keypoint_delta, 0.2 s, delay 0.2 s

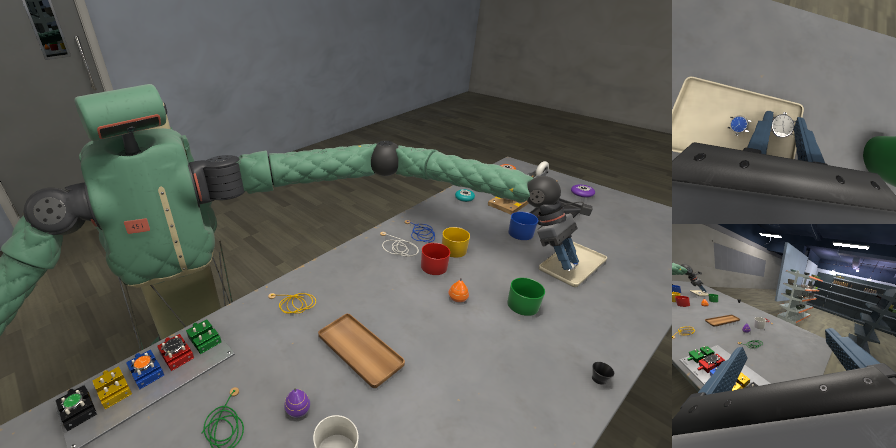R -675 473 495, 94 7 -33, -26 -44 -86, 110. L 617 718 890, 37 82 -44, -76 0 -64, 31. Base. Camera 768, -2 54 84, 100 4 0

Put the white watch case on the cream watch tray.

R500500500501500500500500500 L500505500507499505492500492 B500500500
